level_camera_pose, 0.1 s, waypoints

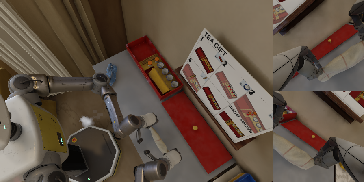R 121 1011 42, 1 100 0, 88 0 48, 0, tips 17 43 135, 23 53 135, 6 54 135, -12 52 132. L 23 1010 213, 0 100 0, -88 0 -48, 0, tips 17 -42 133, 19 -57 134, 7 -48 68, -11 -47 61. Base. Camera 1169, -6 92 39, 100 6 0
R530753261501600500588500548000t500500500i500500500m500500500r500500500 L506752303500600500412500452000t500500500i500500500m500500500r500500500 B500500500

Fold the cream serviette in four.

R525750267499600500587501549000t503523490i498486494m499495497 L500750310500600500413500451000t501487495i502512495 B500499500
